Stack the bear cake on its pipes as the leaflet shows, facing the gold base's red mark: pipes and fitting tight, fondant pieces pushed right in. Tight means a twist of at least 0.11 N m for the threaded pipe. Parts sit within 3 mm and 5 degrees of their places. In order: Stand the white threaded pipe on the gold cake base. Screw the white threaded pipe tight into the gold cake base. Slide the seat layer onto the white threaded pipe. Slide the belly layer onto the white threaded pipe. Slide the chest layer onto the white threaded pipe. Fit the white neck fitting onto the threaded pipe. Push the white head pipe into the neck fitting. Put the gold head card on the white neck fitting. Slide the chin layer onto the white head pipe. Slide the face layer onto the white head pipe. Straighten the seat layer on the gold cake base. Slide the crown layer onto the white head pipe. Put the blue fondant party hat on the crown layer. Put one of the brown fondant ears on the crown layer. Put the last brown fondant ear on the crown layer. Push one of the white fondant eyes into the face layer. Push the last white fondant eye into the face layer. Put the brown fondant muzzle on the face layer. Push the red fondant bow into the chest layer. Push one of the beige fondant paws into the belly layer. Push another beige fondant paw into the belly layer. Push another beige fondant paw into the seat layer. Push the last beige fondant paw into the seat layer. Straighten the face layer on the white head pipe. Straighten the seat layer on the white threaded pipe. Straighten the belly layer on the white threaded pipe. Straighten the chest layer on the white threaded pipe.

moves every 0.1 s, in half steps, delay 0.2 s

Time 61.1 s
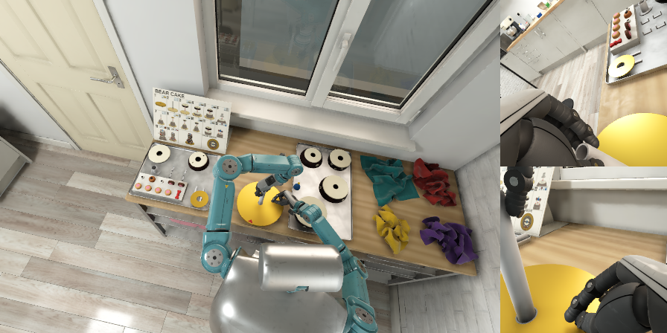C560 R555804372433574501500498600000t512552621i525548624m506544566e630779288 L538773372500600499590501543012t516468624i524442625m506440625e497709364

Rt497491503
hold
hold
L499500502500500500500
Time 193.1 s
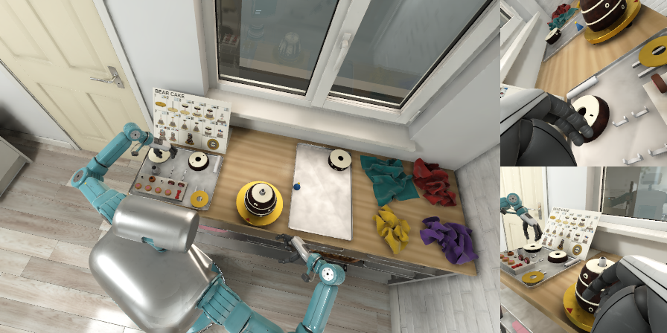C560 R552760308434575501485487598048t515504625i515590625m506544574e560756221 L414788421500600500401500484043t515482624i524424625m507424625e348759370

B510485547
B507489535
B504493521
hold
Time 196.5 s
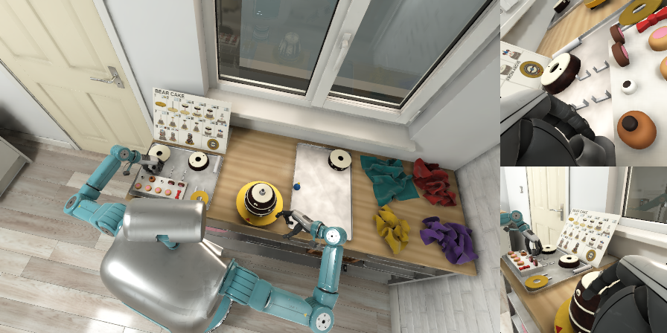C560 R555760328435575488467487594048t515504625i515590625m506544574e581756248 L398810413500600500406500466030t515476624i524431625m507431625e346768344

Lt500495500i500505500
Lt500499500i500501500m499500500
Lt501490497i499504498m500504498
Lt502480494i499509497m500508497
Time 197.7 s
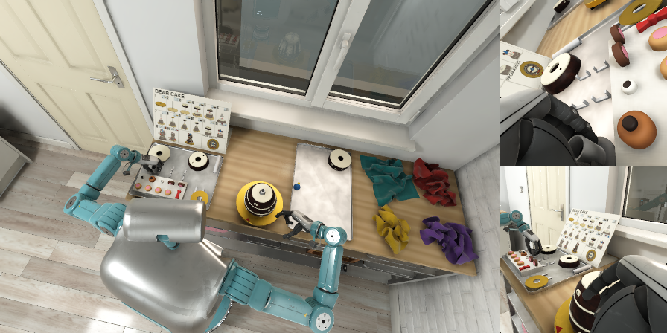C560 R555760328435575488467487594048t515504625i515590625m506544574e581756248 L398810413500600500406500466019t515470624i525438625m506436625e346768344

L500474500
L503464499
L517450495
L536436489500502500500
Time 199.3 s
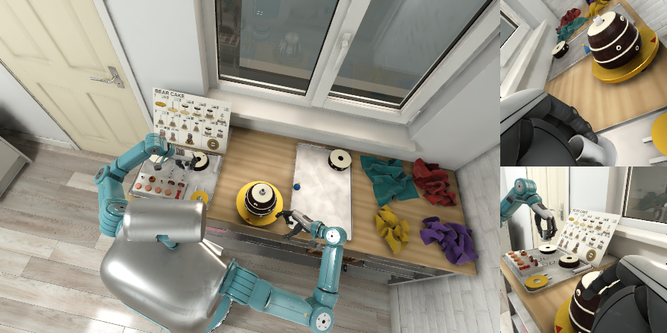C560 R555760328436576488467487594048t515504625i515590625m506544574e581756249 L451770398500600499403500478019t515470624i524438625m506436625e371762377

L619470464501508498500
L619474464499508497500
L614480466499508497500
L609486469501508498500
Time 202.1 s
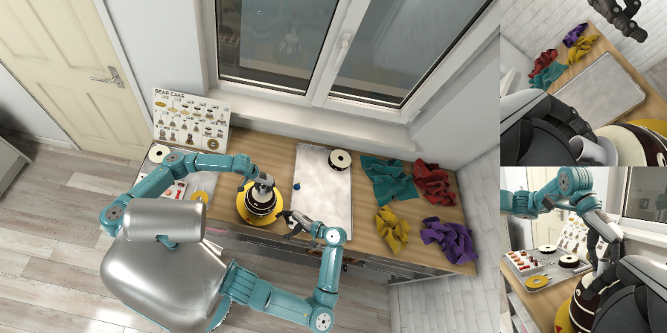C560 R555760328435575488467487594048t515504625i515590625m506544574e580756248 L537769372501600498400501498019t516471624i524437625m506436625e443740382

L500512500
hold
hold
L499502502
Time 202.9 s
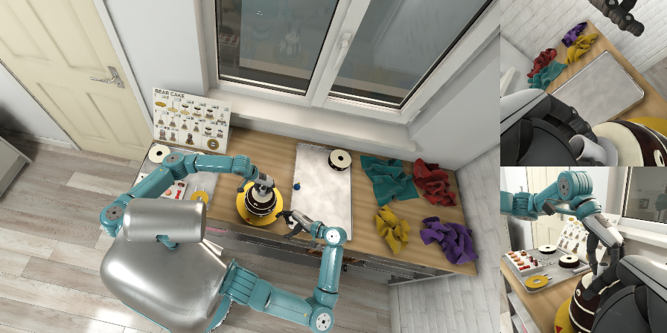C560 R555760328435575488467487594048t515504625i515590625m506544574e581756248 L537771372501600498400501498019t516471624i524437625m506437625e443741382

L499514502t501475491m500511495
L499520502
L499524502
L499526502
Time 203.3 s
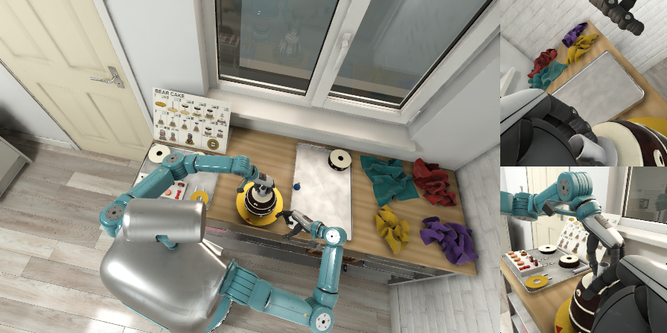C560 R555760328436576488467487594048t515504625i515590625m506544574e581756249 L537771372502600498400502498019t516471624i524438625m506437624e443741382

L499526502
L499526502
hold
hold
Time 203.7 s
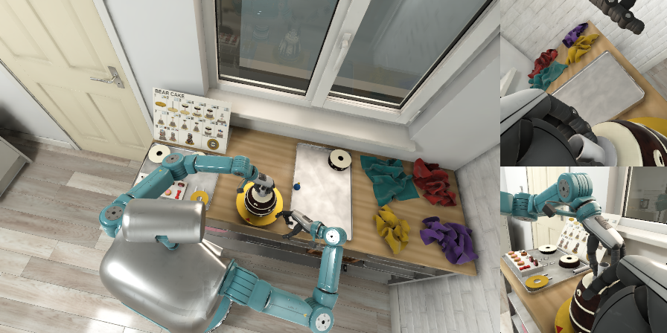C560 R555760328436576488467487594048t515504625i515590625m506544574e580756248 L537772372503600498400502498019t516471624i524438625m507437624e443742382

L499528502
L499530502
L499532502
L499534502
L499536502
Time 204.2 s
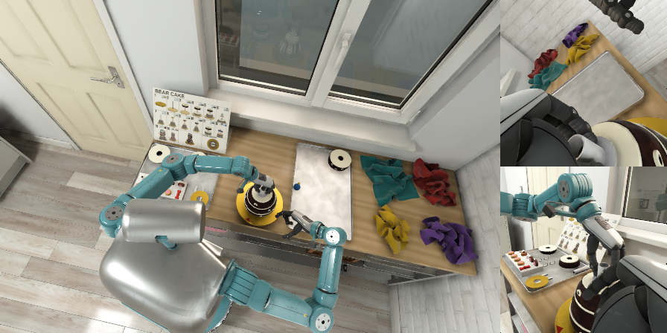C560 R554760328436576488467486593048t515504625i515590625m506544574e580756248 L537772372502600498400502498019t516471624i524438625m507437624e443742382

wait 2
L499534504t501487496i499506498m499505498
L499532504t500500501i500501500m500501500
L499528504t500501500i500499500m500499500
L499522502t500502500i500499500m501498500
L499512502t500503500i500498500m500498500
L499498502t500504500i500497500m500498500
L497472503t499511501i500490500m500491500
L493444508t499504501i499496500m500497501
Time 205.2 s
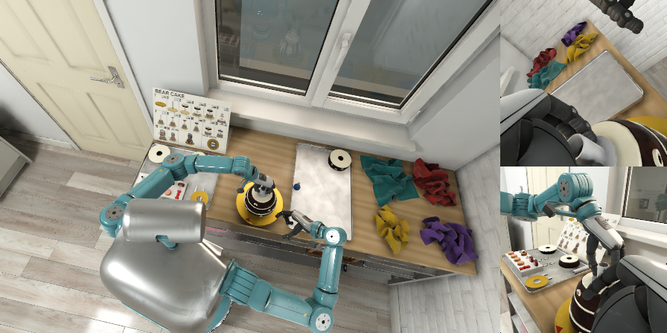C560 R555760328435575488467487594048t515504625i515590625m506544574e581756248 L537772372501600498400501498022t516472623i524436625m507434624e443742382

L473434522502502501500t500499501i499499501m500501501
L452442540502504501500t500496500i500503500
L429462562503506499500t500497500i500504500m500502500
L412486575504508499500e420498535
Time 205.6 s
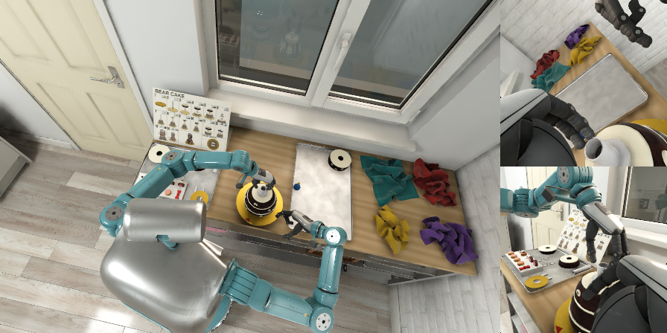C560 R555760328435575488467486594048t515504625i515590625m506544574e581756248 L534763374501600499400501498034t515478624i524428625m507430625e442737384

L405510581504510501500e410508532
L406526579504510501500
L408542580504508501500
L410554578504508501500
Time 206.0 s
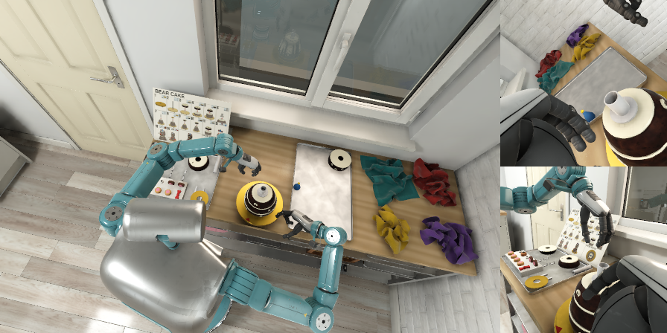C560 R555760328435575488467486594048t515504625i515590625m506544574e580756248 L514759392501600502400501505028t515475624i524432625m507432625e421738392

L414566573504508501500
L418576570504508501500
L423582566504506501500
L427588563504506501500
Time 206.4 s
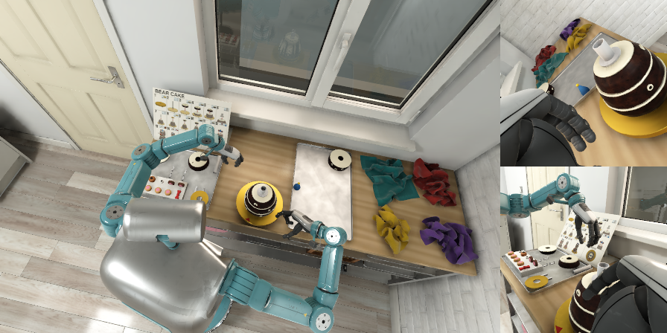C560 R555760328435575488467486594048t515504625i515590625m506544574e581756248 L498769406501600505401501510028t515475624i524432625m507432625e407744393

L436590556504506501500
L445588548504504501500
L460568535502504501500
L476544521502502501500
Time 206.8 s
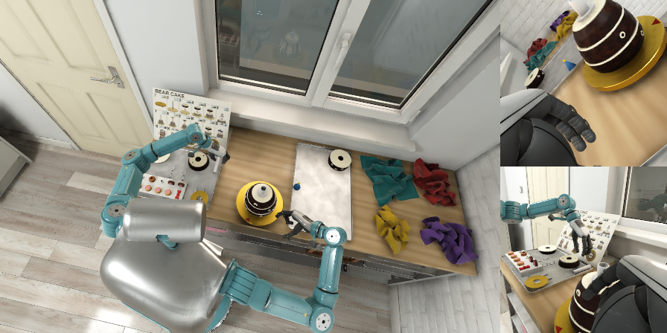C560 R555760328435575488467487594048t515504625i515590625m506544574e581756248 L482788420502600507401500515028t515475624i524432625m507432625e396752390

L488520509
hold
L500500500
hold
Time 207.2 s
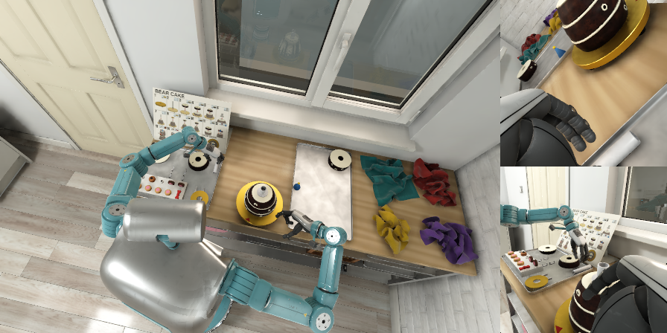C560 R555760328435575488467487594048t515504625i515590625m506544574e581756248 L476798425501600508401500517028t515475624i524432625m507432625e393756388

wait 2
L502508501
L501518503500502500500
L502534505e505506498
L504544508
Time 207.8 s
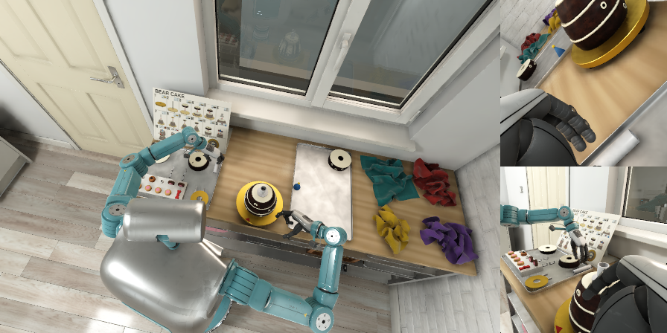C560 R555760328435575488467487594048t515504625i515590625m506544574e581756248 L476800425501600508401500517028t515475624i524432625m507432625e394756388

L502544507
L501538503
L501526503
L499514502
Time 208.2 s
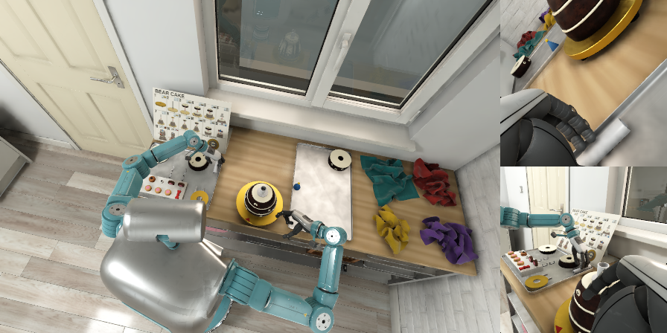C560 R555760328435575488467487594048t515504625i515590625m506544574e581756248 L476809426501600508402500518028t515475624i524432625m507432625e396759387

L499504502
L500502500
L500500500500502500500
Lt500498500i500503500m500502500
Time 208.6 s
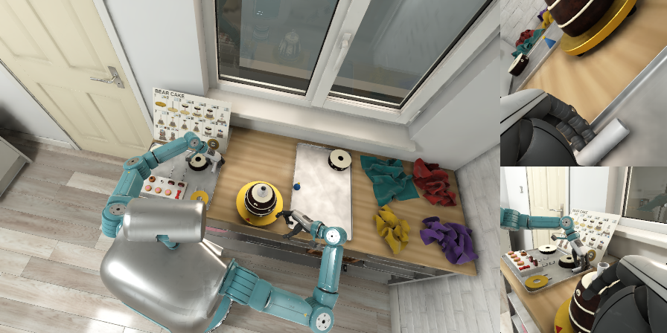C560 R555760328435575488467487594048t515504625i515590625m506544574e581756248 L476811427501600508402500518028t515475624i524432625m507432625e396760387

Lt500496500i500505500m500504500
Lt500496500i500505500m500504500
Lt500495500i500505500m500504500
Lt500496500i500505500m500504500
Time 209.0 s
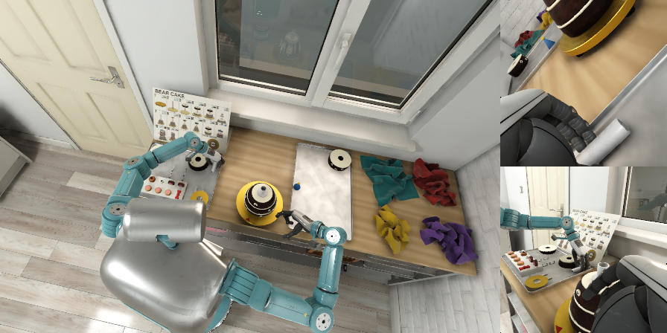C560 R555760328435575488467487594048t515504625i515590625m506544574e581756248 L476811427501600508402500518023t516473624i524436625m507435625e396760387

Lt500501500i500501500m500505500
Lt500495499i499503499m500502499
Lt501483495i499508497m499505497
Lt502473490i498512496m499509495
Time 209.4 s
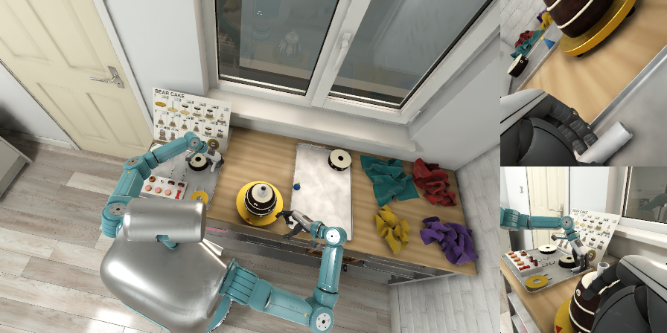C560 R555760328435575488467487594048t515504625i515590625m506544574e581756248 L476811427501600508402500518019t515472625i524439626m507439625e396760387

Lt503471489i498513495m499512495
Li497514495
hold
Lm499513494
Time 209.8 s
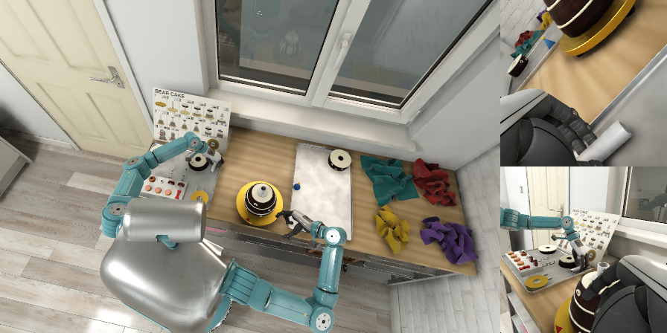C560 R555760328435575488467487594048t515504625i515590625m506544574e581756248 L476811427501600508402500518015t515468624i524439625m506438625e396760387

Li498515494
hold
hold
L501492498
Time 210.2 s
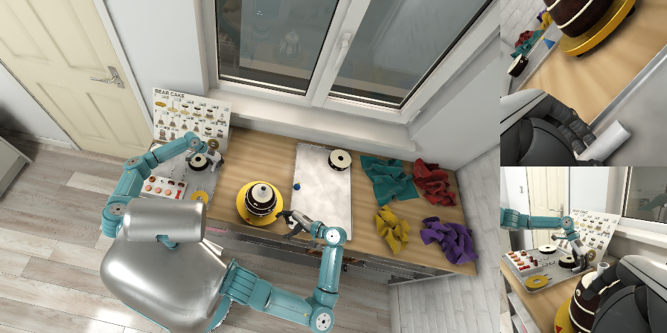C560 R555760328435575488467487594048t515504625i515590625m506544574e581756248 L476811427501600508402500518015t515469624i523439625m506438625e396760387

L501480496
L502458488497496497500
L505440474491492495500
L513436447480486491500
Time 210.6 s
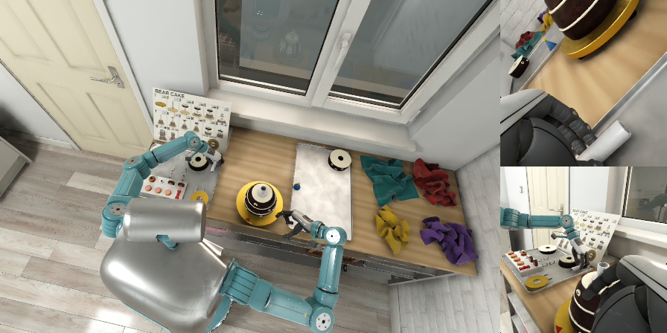C560 R555760328435575488467487594048t515504625i515590625m506544574e581756248 L476808426502600508402500518015t515469624i523439625m506439625e396759387

L521440423467478484500
L530444409459472479500
L537444407455468478500e471512487
L544444412451468476500e479512488
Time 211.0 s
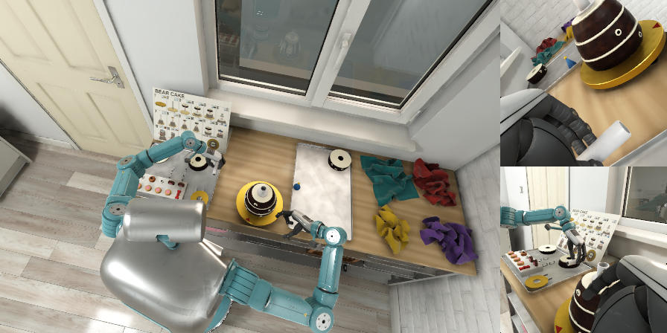C560 R555760328435575488467487594048t515504625i515590625m506544574e581756248 L481793410513598488401513501015t515469624i523439625m506439625e389759386

L549444418449466476500
L555442424450464474500
L560442428448464473500
L563444436448466473500
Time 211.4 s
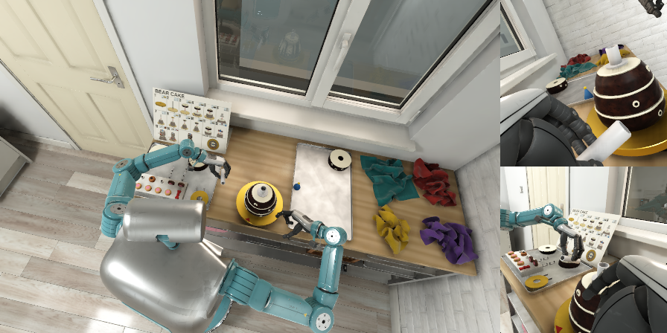C560 R555760328435575488467487594048t515504625i515590625m506544574e581756248 L491782393533587464407524473015t515469624i523439625m506439625e386761384

L564446446450466474500
L566448453451466476500
L568448458451466476500
L574448465451466476500
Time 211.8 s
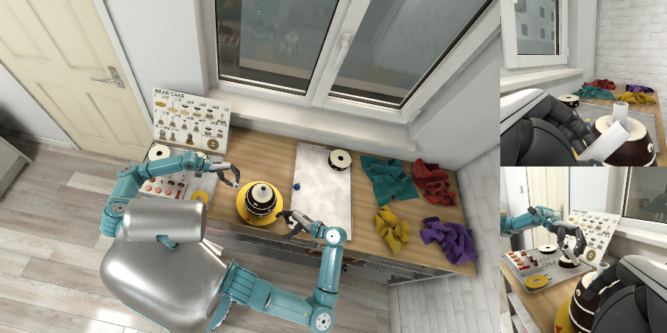C560 R555760328435575488467487594048t515504625i515590625m506544574e581756248 L505769379559562448423525442015t515469624i523439625m506439625e389768381

L578448473451466476500
L582448485452466474500
L582452495453466477500e608544435
L567464503464474483500e579516462
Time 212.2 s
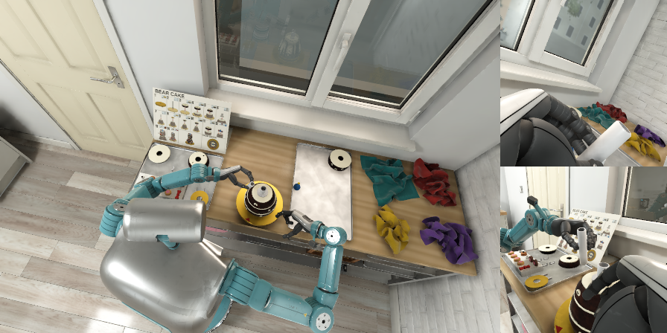C560 R555760328436576488467487594048t515504625i515590625m506544574e581756248 L522756372580530448443511418015t515469624i523439625m506439625e404781372

L545476505479482488500e548500483
L520490503489490494500e524498494
L506498500e507500498
Le503500499
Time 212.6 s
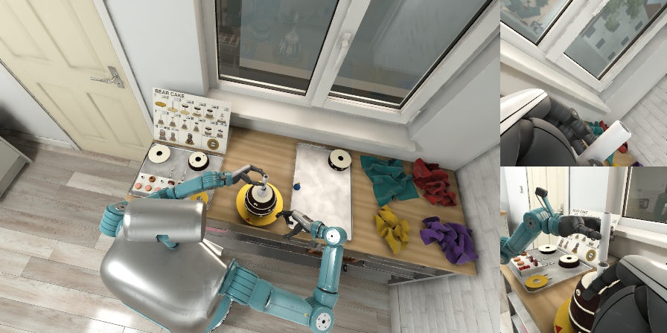C560 R555760328436576488467487594048t515504625i515590625m506544574e581756248 L535748373591509459459497409015t515469624i523439625m506439625e422786363

hold
hold
L500504500
L500510500
L500512500
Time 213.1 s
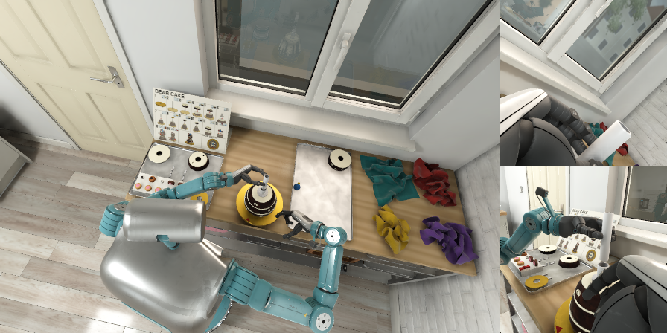C560 R555760328435575488467487594048t515504625i515590625m506544574e581756248 L535748373591509459459496409015t515469624i523439625m506439625e423786363

L500512500498500499500
L500512500
L500512500
L500512500
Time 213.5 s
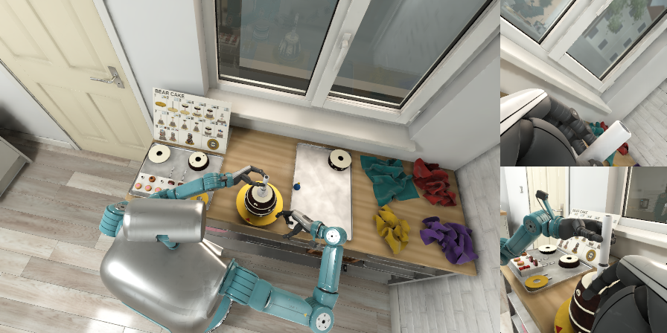C560 R555760328435575488467487594048t515504625i515590625m506544574e581756248 L535750373591508459459496409015t515469624i523439625m506439625e422787362

L500512500
L500510500
L500510500
L500510500
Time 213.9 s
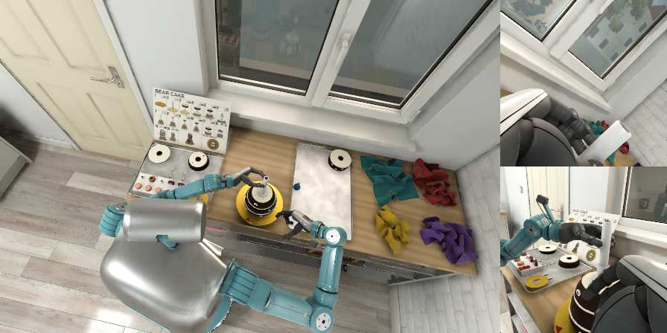C560 R555760328435575488467487594048t515504625i515590625m506544574e581756248 L535753373591508459459496409015t515469624i523439625m506439625e421788360

L500510500
L500508500
hold
hold
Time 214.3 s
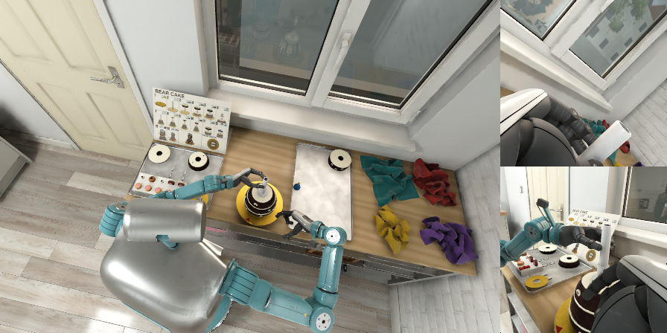C560 R555760328435575488467487594048t515504625i515590625m506544574e581756248 L535755373591508459459496409015t515469624i523439625m506439625e420789360

hold
Lt502484495i499508497m500507497
Lt500499500i500501500m500501500
Lt500501500i500499500m500499500
Lt500501500i500498500m500498500
Lt500501500i500498500m500498500
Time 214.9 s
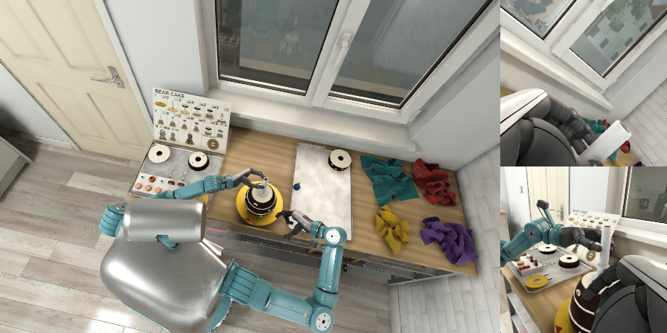C560 R555760328435575488467487594048t515504625i515590625m506544574e581756248 L535755373591508459459496409017t515470625i524439625m506438625e420789360

Lt500502500i500497500m500498500
Lt500508500i500492500m500493500
Li500492500m500492500
hold
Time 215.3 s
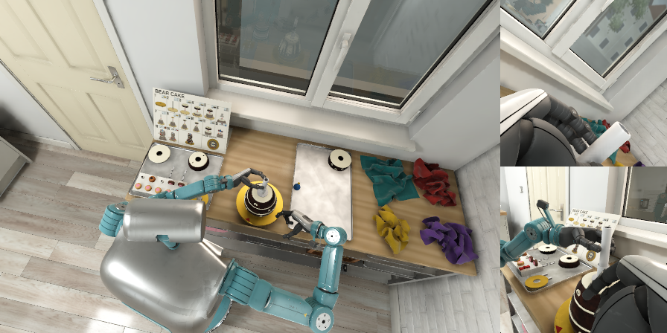C560 R555760328435575488467487594048t515504625i515590625m506544574e581756248 L535755373591508459459496409021t515472625i524436625m506436625e420789360

Li500497500
hold
hold
L495500502
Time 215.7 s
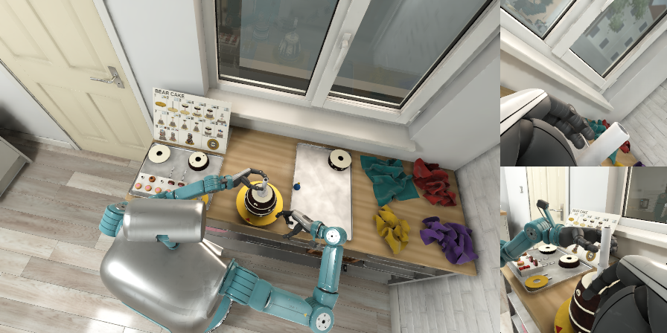C560 R555760328435575488467487594048t515504625i515590625m506544574e581756248 L535755373591508459459496409036t515479625i524428625m506428625e420789360

L487498506
L475496506504500501500t501493500i500505500m500505500
L463492502507500505500
L460488486515500512500i500505500m500505500
L467478463528498523500t500495500i500505500m500505500
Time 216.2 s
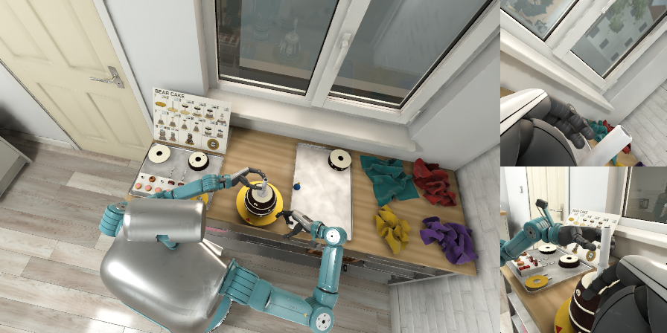C560 R555760328435575488467487594048t515504625i515590625m506544574e581756248 L533755374591509459459497409034t515478625i524429625m506429625e418789361

L476472447539498533500t500495500i500505500m500505500
L486468444545500540500i500506500m500505500e541448553
L494466451546504544500t500495500i500506500m500505500e556426564
L502468465543508545500t500495500i500506500m500505500
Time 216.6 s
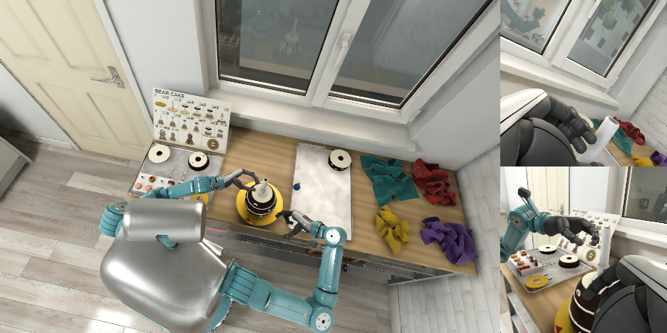C560 R555760328435575488467487594048t515504625i515590625m506544574e581756248 L525751366587535465460510409018t516469625i524436626m506436625e419783368

L509468474541514546500t500495500i500506500m500505500
L514470484538518548500t499495500i500506500m500505500
L517470493536524547500t499495500i500506500m500505500e551380542
L522470504534528546500t500495500i500505500m500505500e540368538
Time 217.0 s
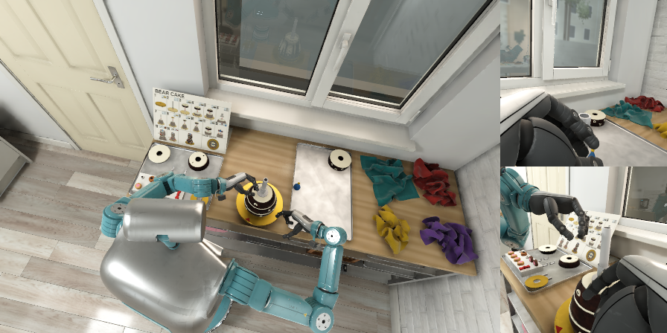C560 R555760328435575488467487594048t515504625i515590625m506544574e581756249 L525746359570567475450522416008t516465625i524443626m506442625e429768377

L528470516532530547500m500503500e538378520
L536470525530536547500t501492497i499506498m500504498e539384503
L537474532528538546500t502483493i497509496m499508496e529380497
L536476541524536540500t502479491i497510495m499509495e526384488
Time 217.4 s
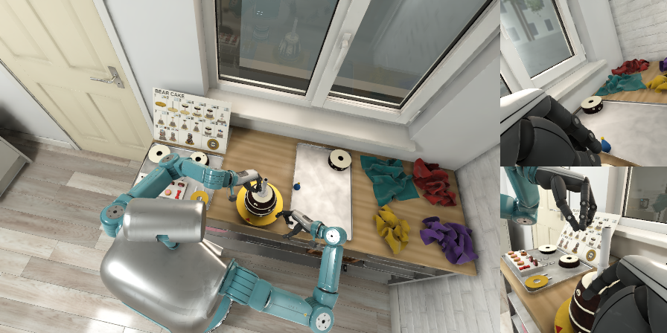C560 R555760328436576488467487594048t515504625i515590625m506544574e581756249 L529740361533593487424518438000t515459625i524449626m506447625e441736384

L534480542518532532500t501489496i498506498m500505498e524404479
L526486535512524521500t501498499i500502499m501500500e520434480
L517492525506514513500t500500499i500501499m500499500e514460484
Lt500499499m499500500e505482493
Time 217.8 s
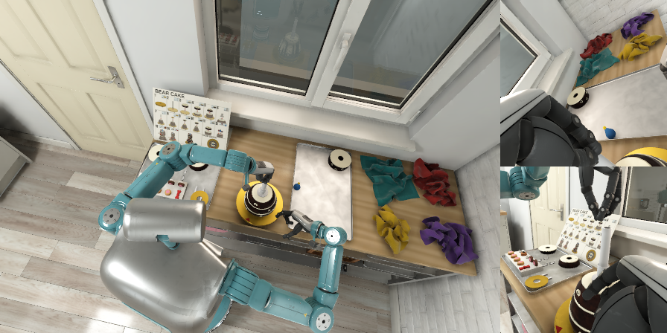C560 R555760328436576488467487594048t515504625i515590625m506544574e581756248 L535736369506600497409504459000t515455623i524450625m506449624e446718381

hold
hold
Lm500501500
L502500501502500501500
